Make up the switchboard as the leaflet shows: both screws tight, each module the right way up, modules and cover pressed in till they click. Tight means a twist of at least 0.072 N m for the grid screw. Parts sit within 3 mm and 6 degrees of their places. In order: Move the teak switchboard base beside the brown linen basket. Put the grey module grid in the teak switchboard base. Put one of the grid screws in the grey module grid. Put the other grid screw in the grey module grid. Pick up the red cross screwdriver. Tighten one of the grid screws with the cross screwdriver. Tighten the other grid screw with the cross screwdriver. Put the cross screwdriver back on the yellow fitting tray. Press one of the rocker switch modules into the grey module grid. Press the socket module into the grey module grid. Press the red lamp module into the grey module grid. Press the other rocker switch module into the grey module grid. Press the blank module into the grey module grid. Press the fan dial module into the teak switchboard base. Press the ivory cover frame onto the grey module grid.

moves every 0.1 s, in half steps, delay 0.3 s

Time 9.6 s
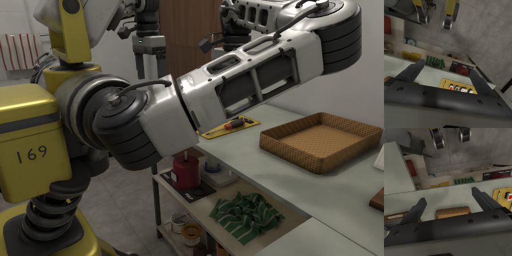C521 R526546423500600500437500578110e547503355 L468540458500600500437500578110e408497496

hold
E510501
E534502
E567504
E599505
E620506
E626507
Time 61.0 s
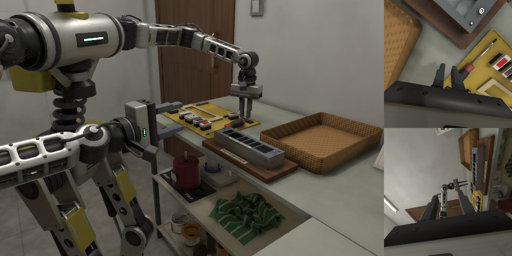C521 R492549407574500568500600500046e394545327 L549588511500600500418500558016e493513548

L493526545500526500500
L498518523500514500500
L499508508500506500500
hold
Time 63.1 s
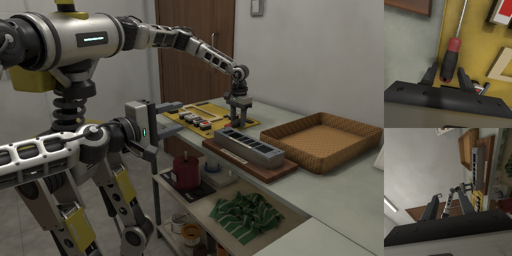C521 R492549408574500568500600500046e394545327 L546603529500600501444500583048e486515553

L500500500500500500460
L500500500500500500460
L500500500500500500490
L500500500500500500490
L500500500500500500490
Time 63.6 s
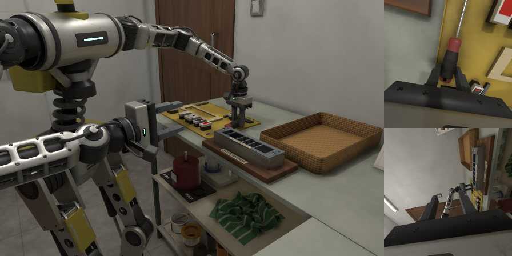C521 R492549407574500568500600500049e394545327 L546603529500600501444500583033e486515553

L500490500
L500472500
L500452500
L500440500
R505500508 L500436500499498502500
R512500524 L500436500499496502500
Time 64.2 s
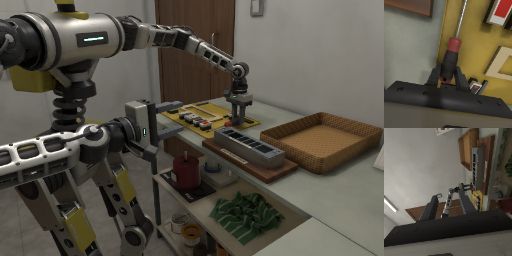C521 R492549408574500568500600500049e394545327 L546599529501600501444500583033e485515554

R524500544 L497434492500482500500
R534500562 L489430479500456500500
R541500576 L481426465498436499500
R545500582 L476430452496430499500
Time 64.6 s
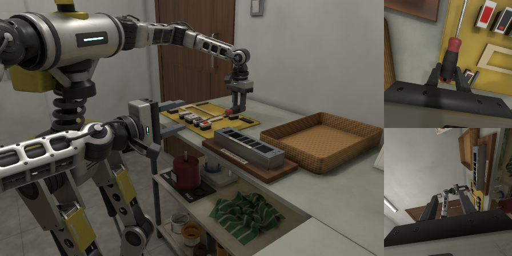C521 R494550411574500568500600500049e397546327 L546585529500600500441500581033e482511556

R546500586 L469436441496428500500
R548500587e583540562 L465442435497426501500
R548500587 L465446431497424501500
R548502587 L464450428495424502500
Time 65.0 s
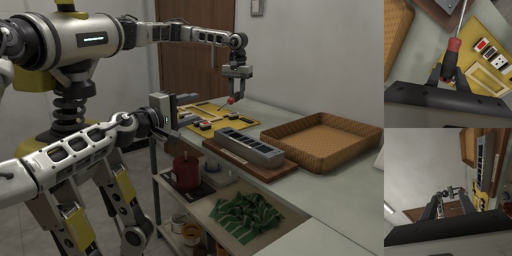C521 R503549428574499568500600500049e414554334 L542570520502600499411502546033e480509558

R548500587 L462454427495426502500
R548500587 L462458427496426500500
R545500584e534510545 L462462427496428500500e524482482
R541502576e546506574 L463470430495432502500e528480479
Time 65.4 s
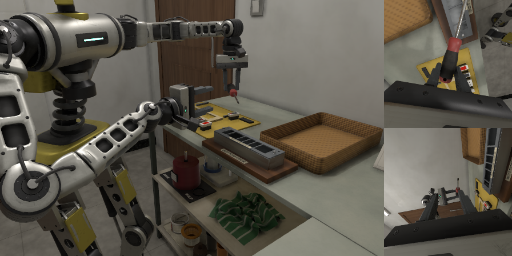C521 R514550447574500568500600500049e431562349 L534558505502600498400502492033e481508557

R534502562e536506563 L469480441495444502500
R525502542e524502544 L479494460497460501500
R515500523e512498524 L488500476497476501500
R505500508e505500510
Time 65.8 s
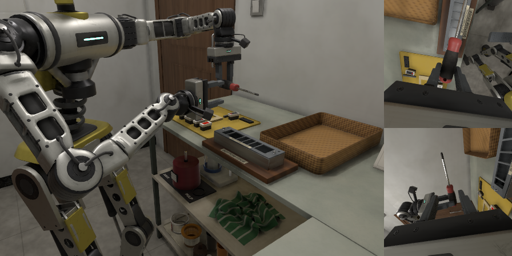C521 R523550465573500568500600500049e443564366 L526551490503600497417501444033e486505554

Re501500503
hold
hold
hold
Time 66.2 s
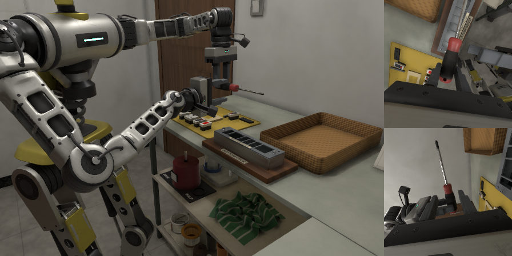C521 R525550469574500568500600500049e447564372 L524551486503600496426499432033e489504551

hold
R501500498
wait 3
R515500512
R527500523
R533500532500498500500
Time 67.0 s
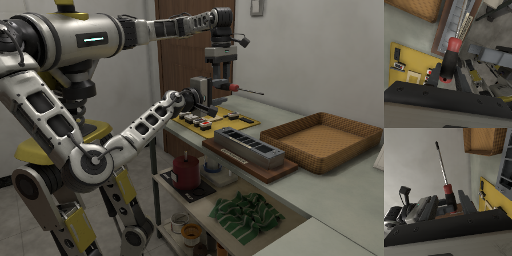C521 R525550469574500568500600500049e447564372 L524551486503600496426499432033e489504552

R533500532
R530500527
R524500520
R513500511
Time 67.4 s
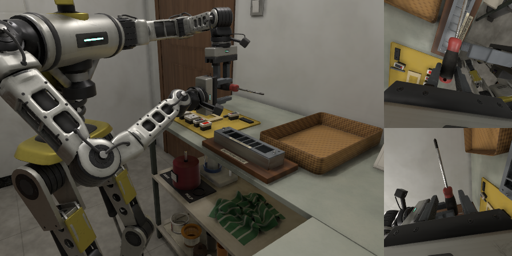C521 R530550473573500568500600500049e450562377 L524551486503600496426499432033e489504552

hold
hold
hold
R500500500499500502460
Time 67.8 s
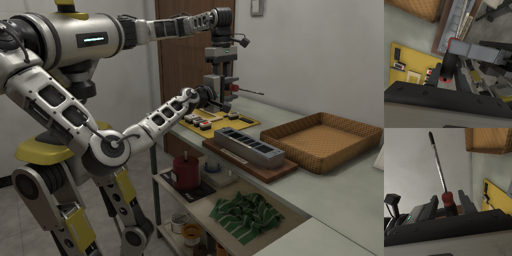C521 R535550478573500568500600500049e454560382 L524551486503600496426499432033e489504551

R500500500500500500460
R500500500500500500471
hold
hold
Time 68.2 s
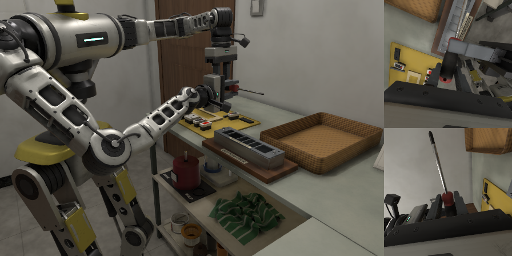C521 R535550478573500568500600500023e454560382 L524551486503600496426499432033e489504552

hold
L500500500500500500518
hold
hold
hold
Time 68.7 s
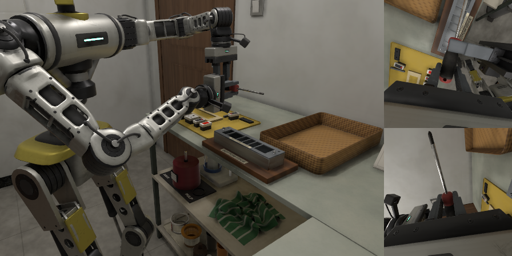C521 R535550478573500568500600500023e454560382 L524551486503600496426499432033e489504552

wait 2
R500500500508500507500 L501496498
R500500500521500519500 L503490497502500501500
R500500500535500531500 L507484492
R500500500546500541500 L511480489502500501500
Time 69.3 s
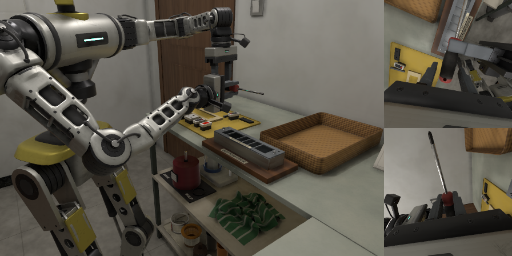C521 R535550478573500568499600500023e454560382 L524551486503600496426499432051e489504551

R500498500554500549500 L514478486
R500498500562502556500 L515480482502500501500
R500500500565502559500 L518482481504500501500
R500500500567500560500 L521484480
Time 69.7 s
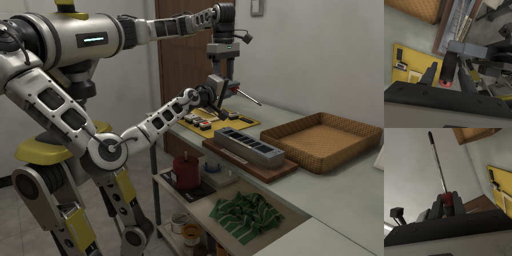C521 R535550478573500568474592528023e451563384 L526547484502600497426500432051e491504549

R500500500564500557500 L521488478502500501500
R500500500559500553500 L519492479502500501500
R500500500549500545500 L515496482502500501500
R500500500539500537500e490506513 L514498486502500501500
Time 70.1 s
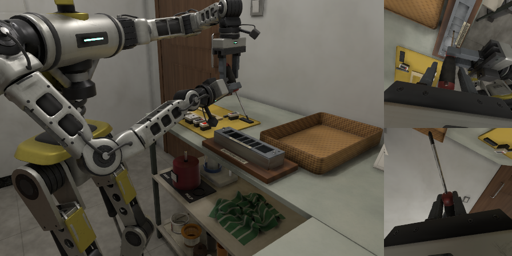C521 R535550478574500568441549564023e446567391 L530543480501600499426500432051e496502544

R500500500527500523500 L510500491
hold
R498500499501500503500
hold
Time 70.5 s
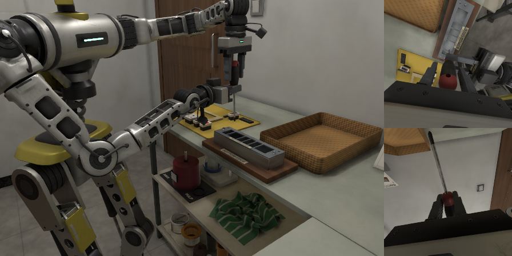C521 R535550478574500568432504574023e442570395 L533542476500600500426500432051e500501539

R500498500500500500500 L500500500
L500500500500500500460
L500500500500500500460
R500500500 L500500500500500500460
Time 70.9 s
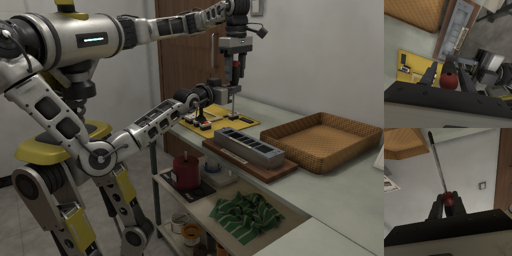C521 R535550478574500568432500574023e442570396 L533542476500600500426501432051e501501539

L500500500500500500490
L500500500500500500490
L500500500500500500490
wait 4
R500500500500500500525
hold
hold
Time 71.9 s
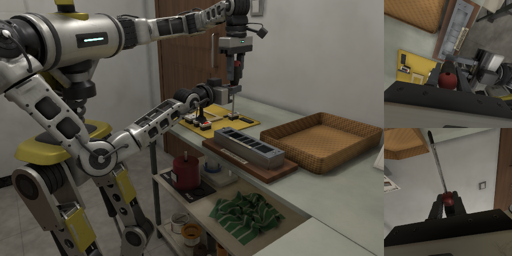C521 R535550478574500568432500574023e442570396 L533542476500600500426501432033e501501539

hold
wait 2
R492500493
R479500481
R462500466
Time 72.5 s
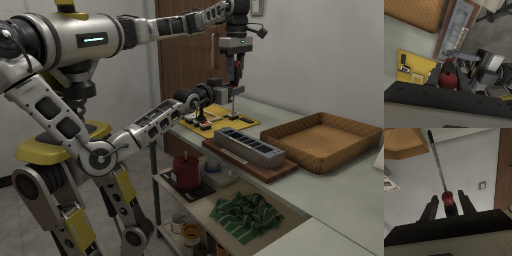C521 R535550478574500568432500574048e442570396 L533543476500600500426501432033e501501539

R444500450
R435500436 L499498502500490500500
R434500427 L499498504500476500500
R439500419 L495498509500456500500
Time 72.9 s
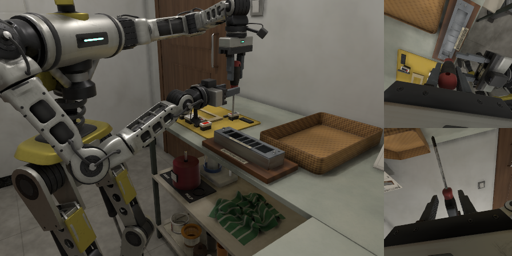C521 R529550472574500568432500574048e438572393 L533543476500600500426500432033e501501539

R448500413 L491502512500436500500
R451500410 L490506513500424500500
R454500409 L492508516500416500500e488498515
R457500406501500498500 L492508516500412500500e488498515
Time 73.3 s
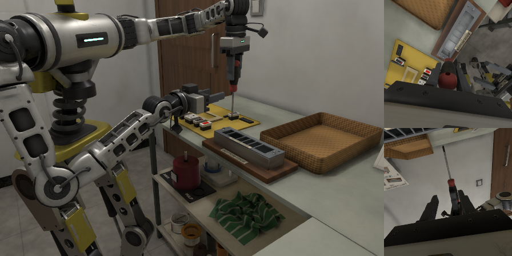C521 R516550456574500567433500574048e425577378 L533542477500600500445500416033e500501540

R457500406 L490508515500412500500e489500513
R457500406 L490508513500414500500e489500513
R456500408 L490510513500414500500
R457498411 L490510513500412500500
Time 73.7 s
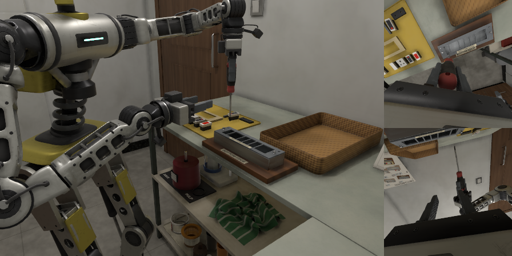C521 R506550436574500567433501574048e414572357 L531544481500600500505500400033e497501543

R460498416 L492512514500412500500
R468500432 L492512514500412500500
R480500452 L492514514500412500500
R489500472 L494514510500416500500
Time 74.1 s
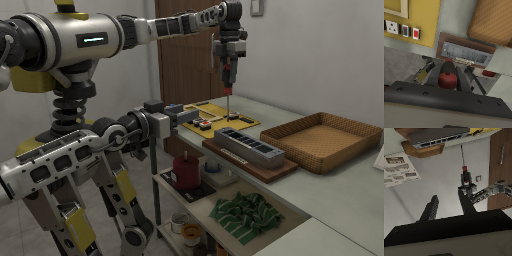C521 R496550416574500568432500574048e402558335 L529546484500600500565500424033e495502546

R496500488 L495514509499420502500
L496512505499434502500
L497508503500454500500e493494506
R500500500 L499504502500474500500
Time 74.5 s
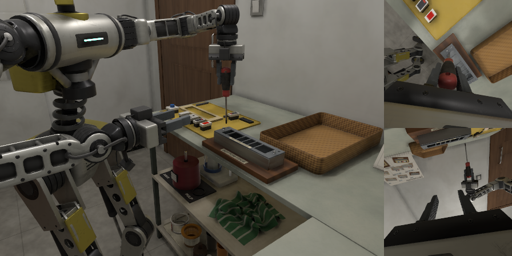C521 R492550408574500567433500574048e396543325 L527549486500600500596500470033e492503548

L500502500500490500500
hold
hold
L500498500500500500500
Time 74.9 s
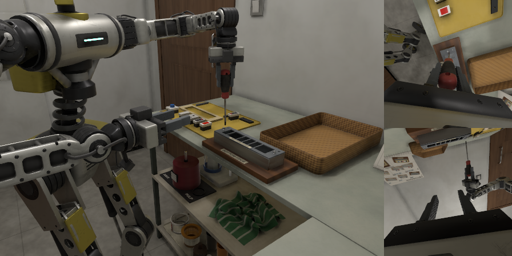C521 R492550407574500567433500574048e396542325 L527551487500600500600500508033e491503549

L499500502
L497502501499500497500
L497506501
L499508502
L500510500
L500508500
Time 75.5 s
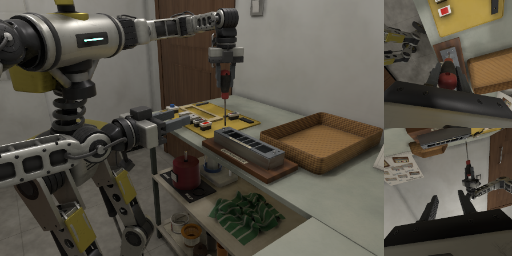C521 R492550407574500567433500574048e396542325 L526552487500600500600500508033e491503550

L500506500500524500500
L500504500502570501500
L500500500502602501500
L500500500501610503500
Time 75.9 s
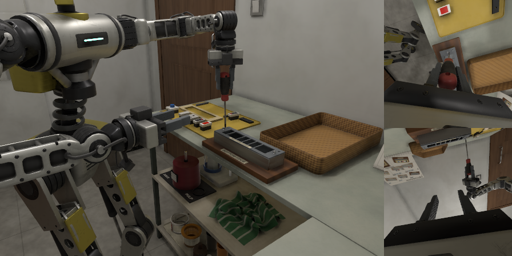C521 R492550407574500567433500574048e396542325 L526553487501600500600499508033e491504550

L500500500499610502500
L499500497500612500500
L499500497500612500500e501496496
L501498498502612501500
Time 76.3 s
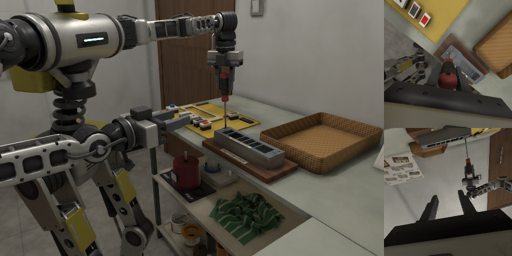C521 R492550407574500567433500574048e396542325 L527554487501600500584499446033e491505550

L500498500502588501500
L500500500500542500500
hold
hold
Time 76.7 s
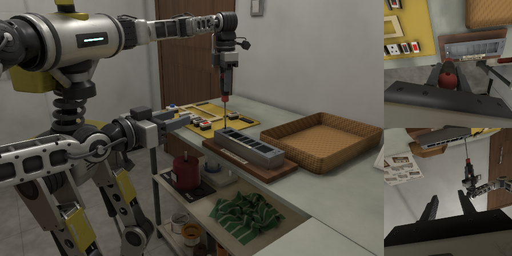C521 R492550407574500567433500574048e396542325 L527554487501600500516500401033e491504550

L500500500500546500500
L500502500500594500500
L500502500502610501500
L500500500502610501500e501494498
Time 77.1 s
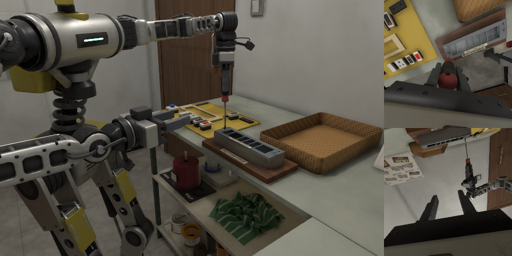C521 R492550407574500567433500574048e396542325 L527554487501600500498500400033e491505550

L500500500502610501500
L498500499500612500500
L498500499500612500500
L498498499500610500500
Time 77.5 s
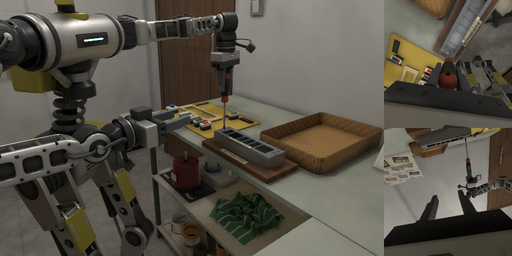C521 R492550407574500567433500574048e396542325 L527554487501600500430500428033e491505550

L500500500502610501500
L500500500501612498500
L500500500501612498500e497496501
L499500502500612500500
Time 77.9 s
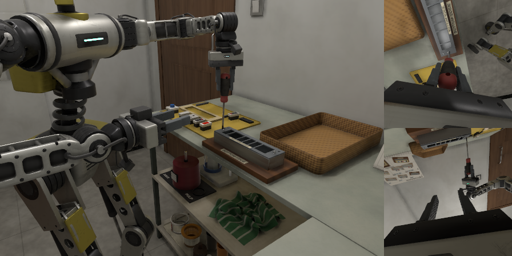C521 R492550407574500567433500574048e396542325 L526554487500600500400500503033e491505550

L499500502502610501500
L499500502502610501500
L500500500501612498500
L500500500500612500500
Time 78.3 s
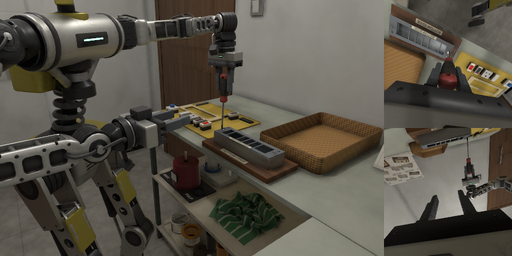C521 R492550407574500567433500574048e396542325 L526554487501600499436501576033e491505550

L500500500500610500500e498496499
L500498500500602500500
L500490500501554498500
L500484500500496500500
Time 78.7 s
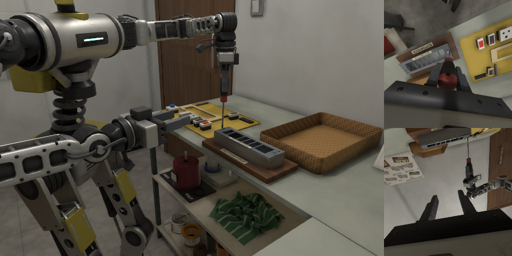C521 R492550407574500567433500574048e396542325 L526554487501600500513500599033e491506550

L500488500500438500500
L500496500500398500500
L498500499500384500500
L499500497499382502500e501494498
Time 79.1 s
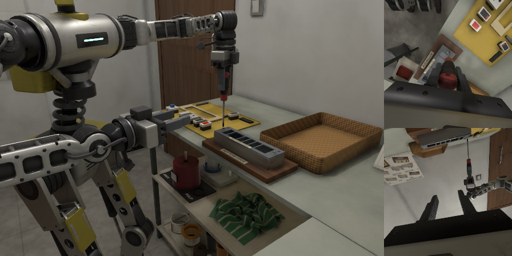C521 R492550407574500567433500574048e396542325 L526553487501600500550500586033e491505550

L501500498498380499500
L502498501498378499500
L500500500500380500500
L500500500499380502500
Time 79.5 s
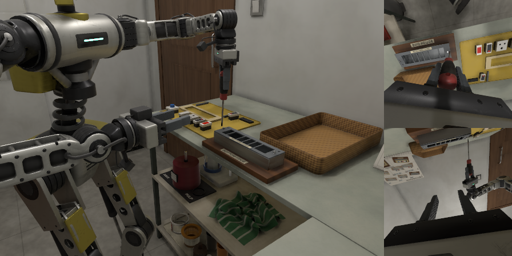C521 R492550407574500567433500574048e396542325 L526552487500600500472500596033e491505550

L501500498500380500500
L500500500500380500500e500496500
L500500500498380499500
L502498501498378499500
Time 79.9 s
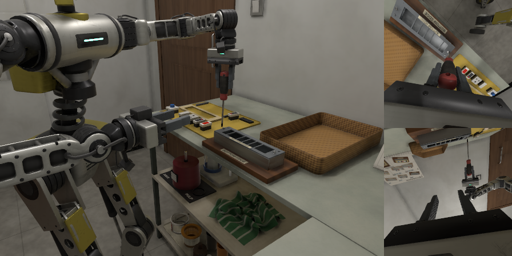C521 R492550407574500567433500574048e396542325 L526552487500600500407500538033e491505549

L502500501500380500500
L500500500500380500500e498492499
L500500500500380500500
L499498502498380499500
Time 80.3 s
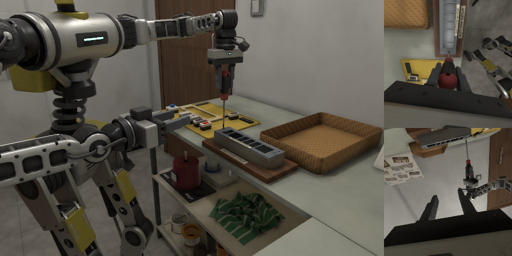C521 R492550407574500567433500574048e396542325 L526552487501600500408501461033e491505550

L499498502498380499500
L500500500500380500500
L500500500499380502500
L500500500499380502500
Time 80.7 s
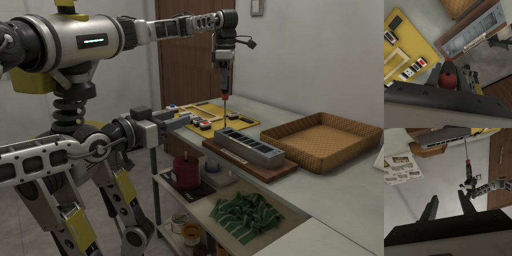C521 R492550407574500567433500574048e396543325 L527552487501600500484500401033e491504550

L499498502500380500500e500494500
L500498500500388500500
L500500500500428500500
hold
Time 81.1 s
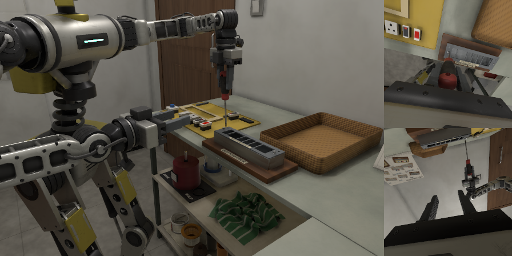C521 R492550407574500567433500574048e396543325 L527552487500600500567500426033e491504550

L500500500500496500500
hold
hold
L500508500500504500500
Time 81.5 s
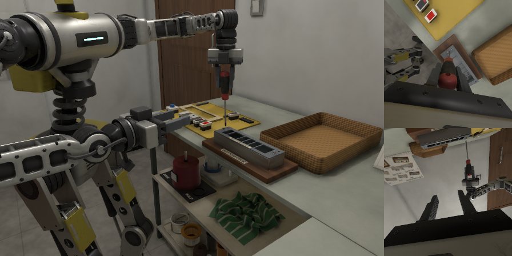C521 R492550407574500567433500574048e396542325 L527552487500600500596500471033e491504550

L500514500500516500500
L500512500500556500500
L501504498500596500500
L501500498500616500500
L500498500501620498500e498496499
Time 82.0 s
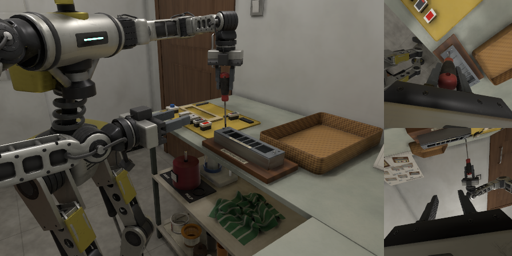C521 R492550407574500567433500574048e396542325 L527554487500600500594500467033e491504550

L500498500501620498500
L500498500500620500500
L501500498502620501500
L501502498500620500500
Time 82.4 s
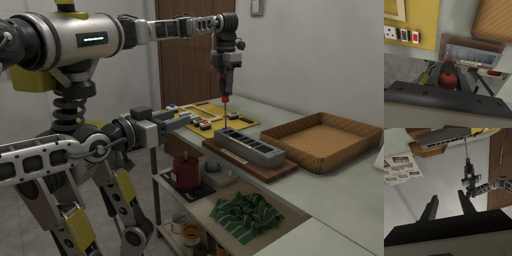C521 R492550407574500567433500574048e396542325 L527555487501600500542500409033e491504550

L500500500500620500500e501498498
L500500500500620500500
L498500499500620500500
L498500499500620500500
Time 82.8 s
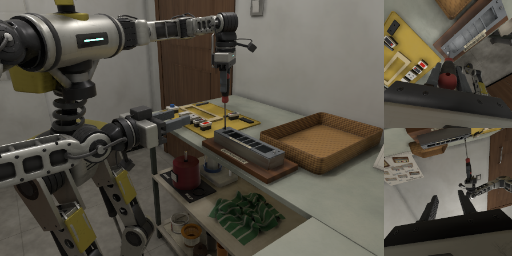C521 R492550407574500567433500574048e396542325 L527555486501600500455500410033e491505549

L500498500501620498500e498496499
L500500500501620498500
L498500499500620500500
L499500502502620501500
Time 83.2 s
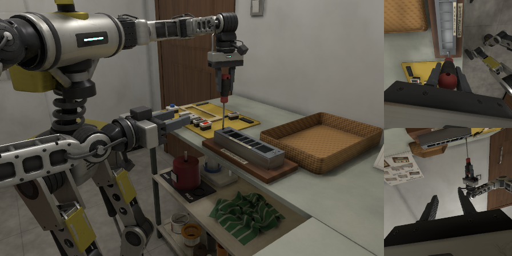C521 R492550407574500567433500574048e396542325 L526555486500600500402500479033e491505549

L499500502502622501500
L500500500503622499500e501496498
L500498500501620498500
L500498500500620500500
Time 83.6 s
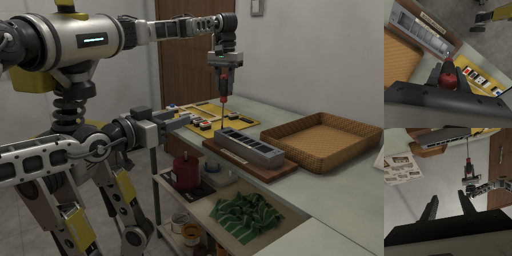C521 R492550407574500567433500574048e396542325 L526555486500600500423501563033e491505550

L500500500500620500500
L500500500500610500500
L500492500
L500484500500498500500
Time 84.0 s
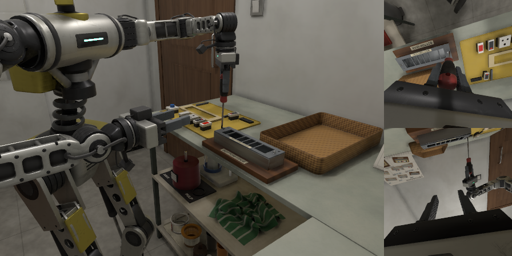C521 R492550407574500567433500574048e396542325 L526555487501600500502500600033e491505550

L500488500500438500500e501492498
L500496500500400500500e501492498
L500500500500384500500
L501500498500380500500
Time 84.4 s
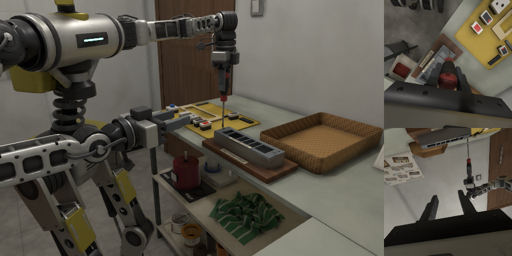C521 R492550407574500567433500574048e396542325 L526553487500600500544500590033e491505550

L501498498500380500500
L500498500498380499500
L500500500498380499500e497496501
L500500500500380500500
